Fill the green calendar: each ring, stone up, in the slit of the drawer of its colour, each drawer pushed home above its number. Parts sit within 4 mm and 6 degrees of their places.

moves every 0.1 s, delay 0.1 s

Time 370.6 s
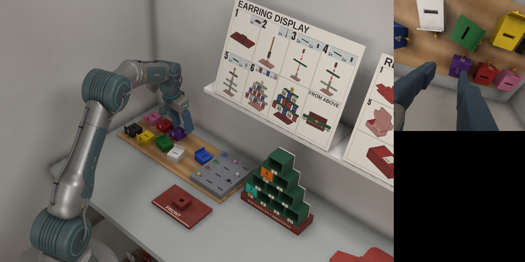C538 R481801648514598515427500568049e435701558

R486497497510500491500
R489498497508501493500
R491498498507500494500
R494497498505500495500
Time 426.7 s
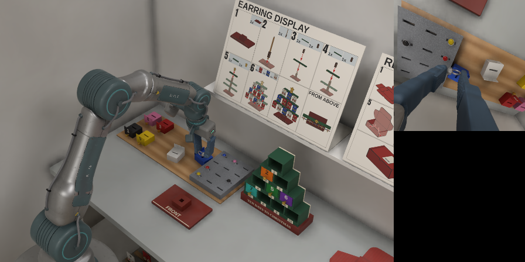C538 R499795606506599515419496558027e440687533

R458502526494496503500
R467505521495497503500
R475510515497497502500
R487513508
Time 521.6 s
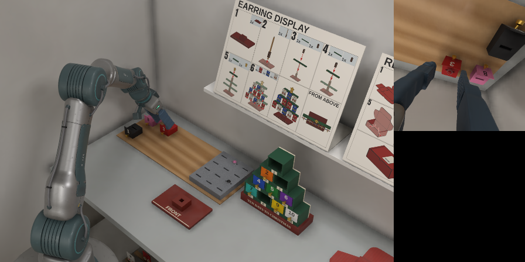C538 R464800654531589533427500568049e423694553

hold
R500503500501501500500
R500509501501502500500
R500515500
R500516499
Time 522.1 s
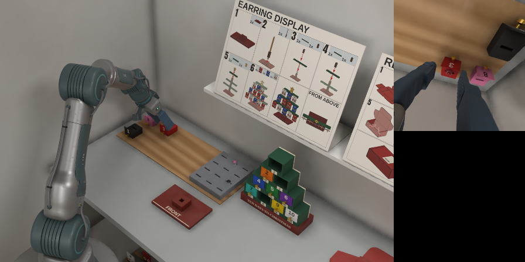C538 R464801655531589533428500569049e423695554

R500515498
R500512498
R501509498
R501505498
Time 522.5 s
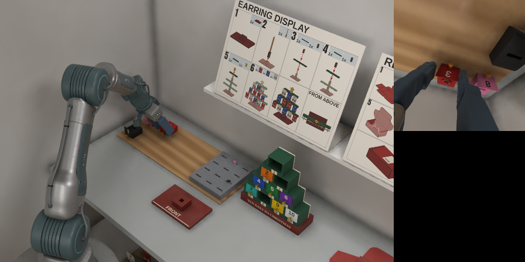C538 R464808655532589533428500570049e424697557

hold
R500499499
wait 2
R500498499500500500491
hold
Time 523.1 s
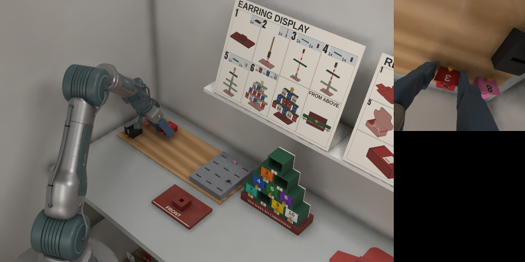C538 R465810655532589533428500570049e424698558

hold
R500499499
R500492499
R500479499500500500497
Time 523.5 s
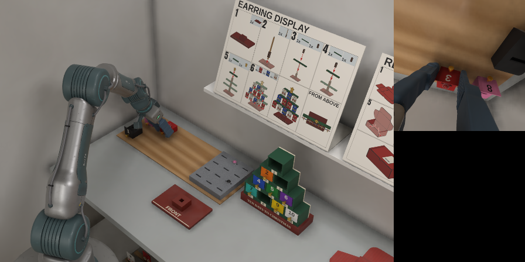C538 R465810655532589533428500570043e424698558

R502464495500500500497
R505455487
R512459474
R520473460
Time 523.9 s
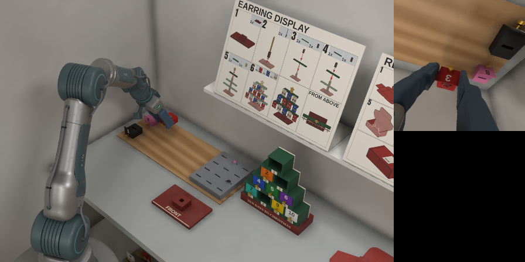C538 R466796652532589533428500570043e423693552

R525486451
R526491448
R526491448
R526491447
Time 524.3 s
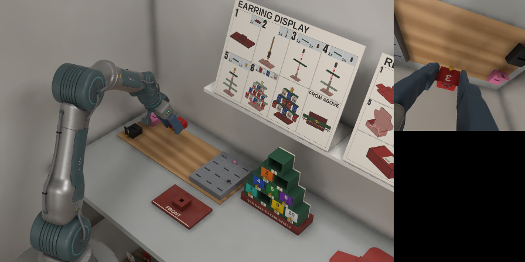C538 R476790633531589533428500570043e424685537

R526492447
R526492448
R526492448500500499500
R526491448
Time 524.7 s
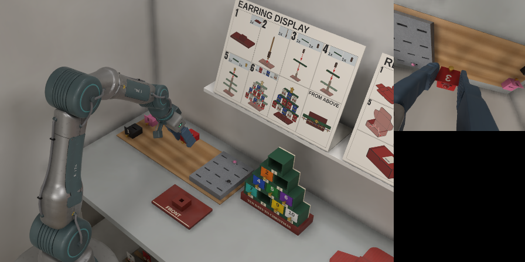C538 R487787612531589533428499569043e424680523

R526491448
R527491449
R528492450499500500500
R529492450
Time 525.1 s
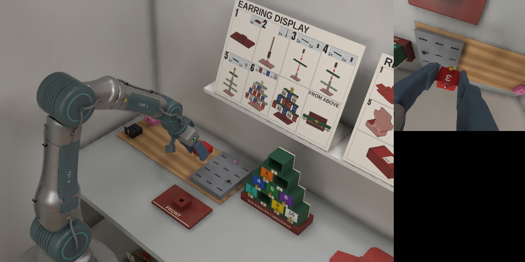C538 R500784589532589534428500569043e422676510

R530491451
R531491451
R532491452
R532492452
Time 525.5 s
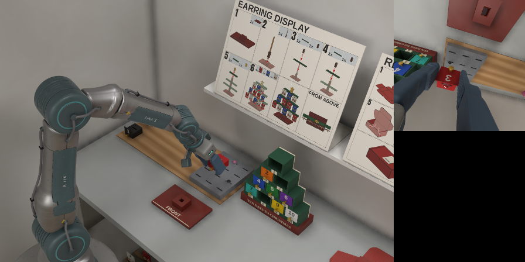C538 R511781571531589534427499569043e421676505

R533491453
R533491452500500500500
R532492452
R532492452
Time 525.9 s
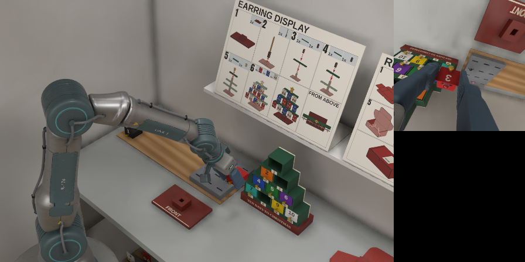C538 R524778552531589534427499569043e425676502

R532492456
R531492460
R530494472499500499500
R528495487
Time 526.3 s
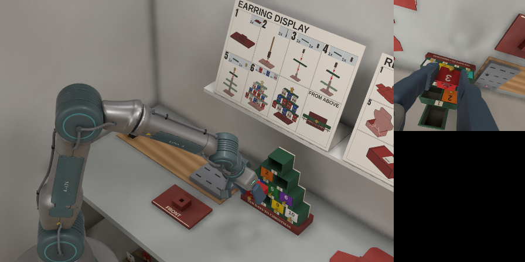C538 R538775534531589534427499568043e431677499

R523497500
R515497506
R507498506
R502498504
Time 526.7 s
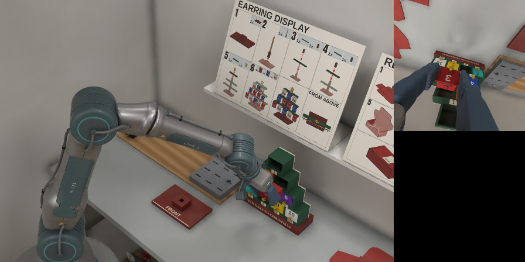C538 R546774534531589534427500568043e439680499

hold
hold
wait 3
R497499501
hold
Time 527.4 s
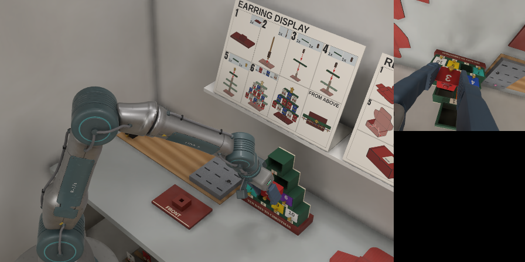C538 R547774535531589534427500569043e440680500

hold
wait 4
R502498504499499501500
R505498507498498502500
R508499510
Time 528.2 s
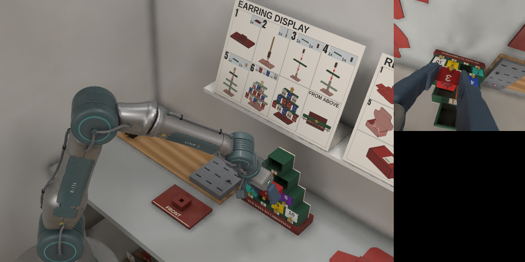C538 R547774536530589533427500568043e442681501

R509500510
R510500512
R511499513
R510499512
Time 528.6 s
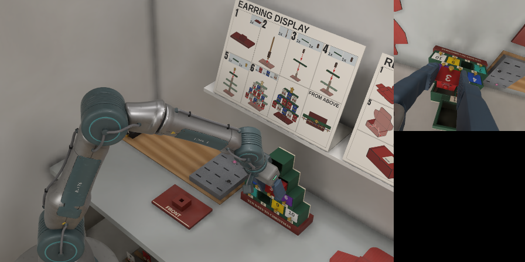C538 R551775540529590532426500567043e445682502

R507500509
R504499506
R501499503
hold
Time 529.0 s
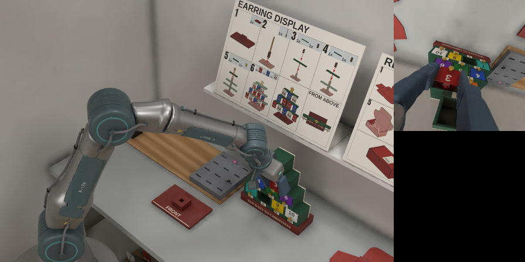C538 R554775543529590532426500568043e448683504

hold
R498499500501499500507
hold
R499499500500500500500
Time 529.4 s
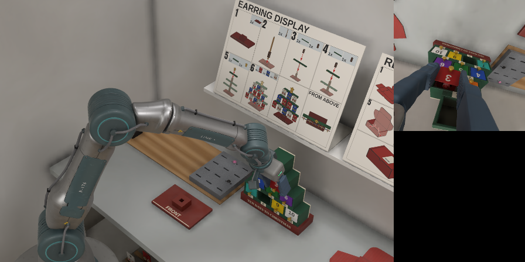C538 R554775544529590533426499567046e448684504

hold
R498499499
R492499496501501499500
R487499491501502498500
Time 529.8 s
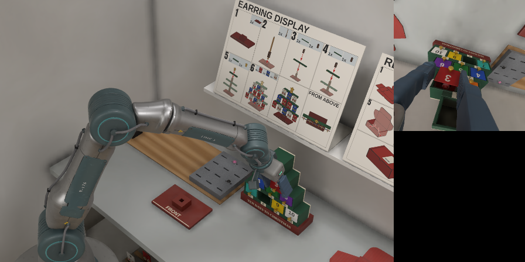C538 R554775543529590533426500567050e448684504

R484498484
R486499479
R498501477
R510503481
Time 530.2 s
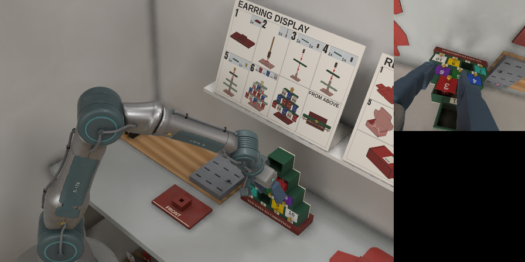C538 R549775537531589533427500568050e443681501

R516503493
R514501505
R510498510
R508498510
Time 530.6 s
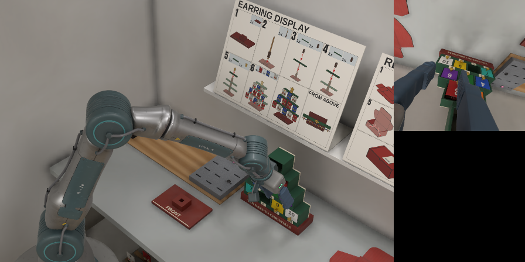C538 R555777535531589533427500568050e447683500

R507499508
R505499507
R503498505
hold
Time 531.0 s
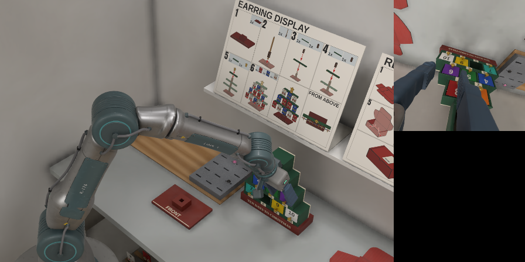C538 R558777537530589533427500568050e450684502

hold
R490497492500500500482
R479497485498500501500
R464500491496500503500
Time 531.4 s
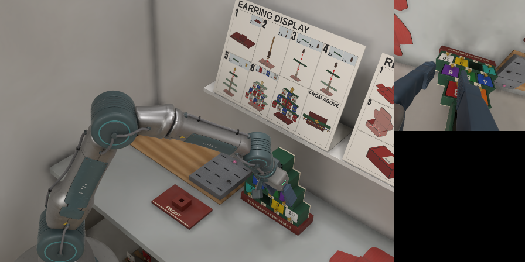C538 R556777536530590532427500568050e450684502

R456505508495500504500
R456511526495500505500
R461513537495500505500
R465515543495500505500
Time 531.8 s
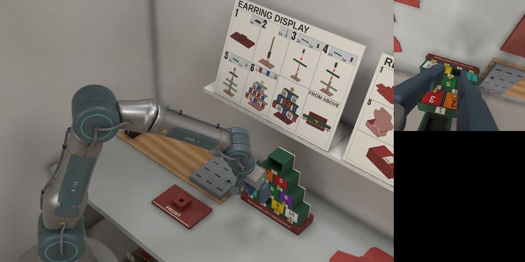C538 R540780540526593527427500569032e440680502

R465514544496499505500
R464514543496499505500
R465514543496499504500
R471516546496500504500
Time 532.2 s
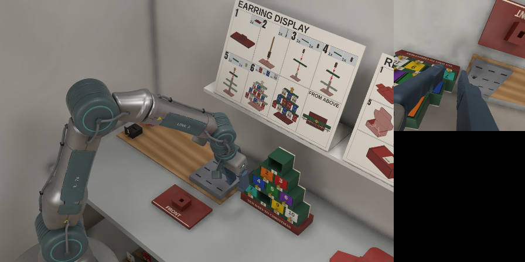C538 R526786558520596520427501568032e437680508

R481517547496500505500
R498517544497500505500
R512516538497499504500
R517516528498499503500
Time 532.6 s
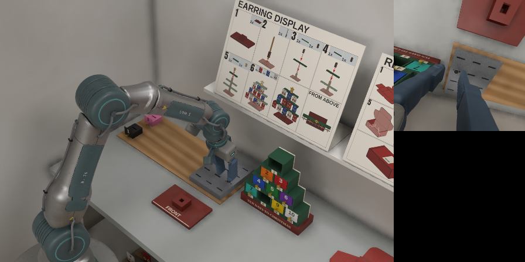C538 R521793576514598514427501568032e442683518

R515516520
R509513511500500501500
R505510505
hold
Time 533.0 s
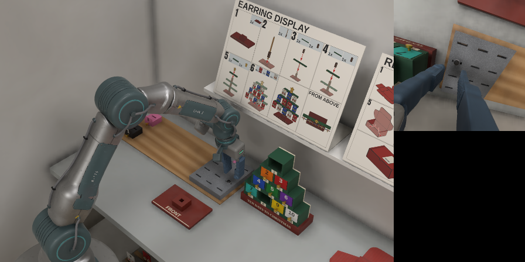C538 R526800584511599512427500568032e451690527

R500501500
hold
hold
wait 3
R499501498
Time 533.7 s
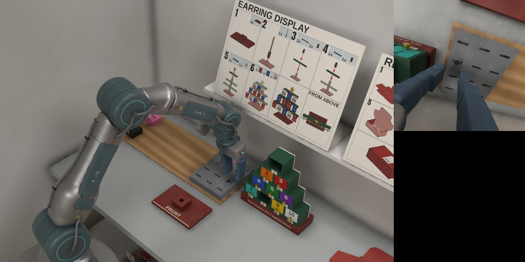C538 R527801584511599512427500568032e452691527

R498503497500501499500
R498507497
R498509499
R500509499
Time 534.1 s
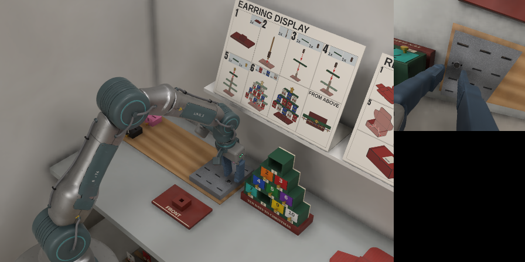C538 R526803584512599512427500569032e452691527

R500507499
R501503497498500498500
R503500496496501496500
R504497495495501494500
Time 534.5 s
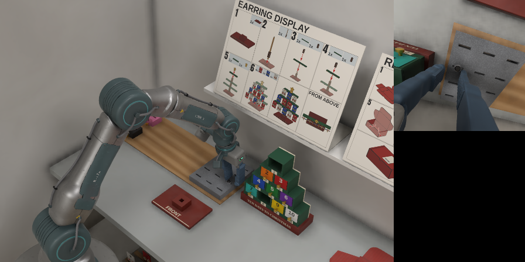C538 R527806583514599510427503569032e453692528

R505496494494501493500
R506497493497501496500
R506499493
R505499494501500501500
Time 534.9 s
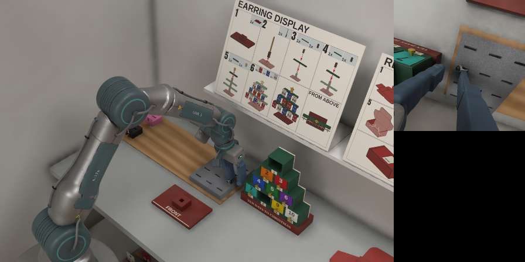C538 R530805581520598505429511570032e452692529

R503499496
hold
R498498500501500501500
R494496504504499504500
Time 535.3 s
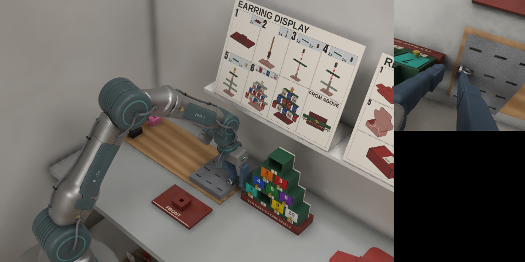C538 R531805580519598505429510569032e453692528

R491493507506498506500
R489493506506498506500
R487496504505499505500
R488500499505499505500
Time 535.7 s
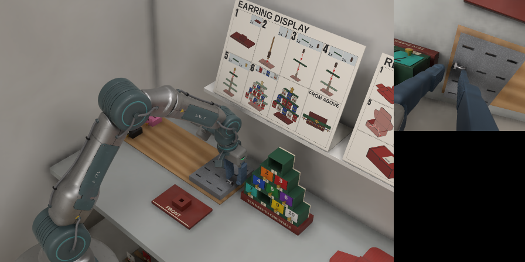C538 R527804582512598513427500568032e453691527

R491503496504499504500
R495505496
R498505498
hold
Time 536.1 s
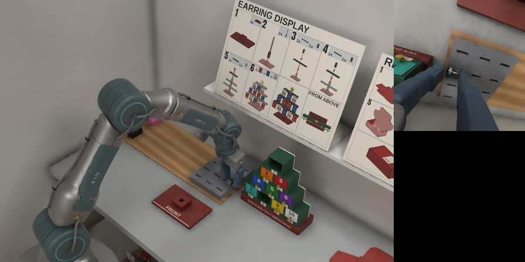C538 R525805581507598517426494567032e453691525

R499501499
hold
hold
R499499500
hold
R499499500500500500493
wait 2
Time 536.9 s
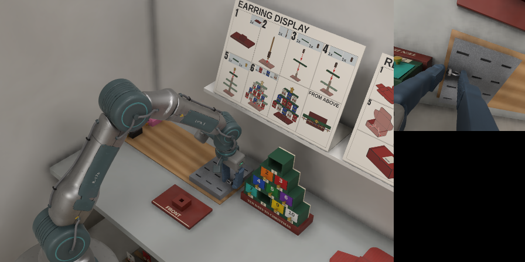C538 R525806581507598517426494567032e453691526

hold
R498497500500500500495
R495484498500499500500
R489470498500495500500
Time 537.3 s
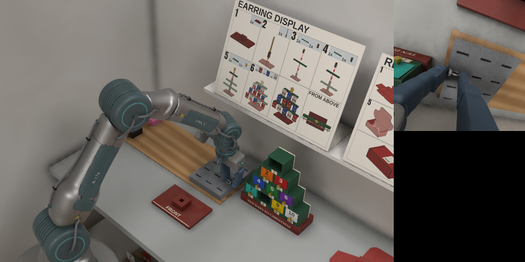C538 R525806581507598517426494567027e453691526

R477468506500483500500
R466478516499471501500
R461490524498464501500
R460496526498462500500
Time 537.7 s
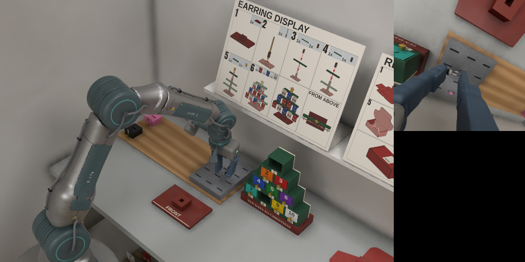C538 R516796583503598517413494550027e447687523

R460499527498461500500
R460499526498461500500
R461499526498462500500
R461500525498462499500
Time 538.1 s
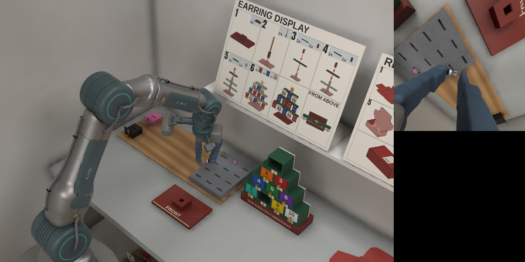C538 R500795594495599513400496497027e442687528

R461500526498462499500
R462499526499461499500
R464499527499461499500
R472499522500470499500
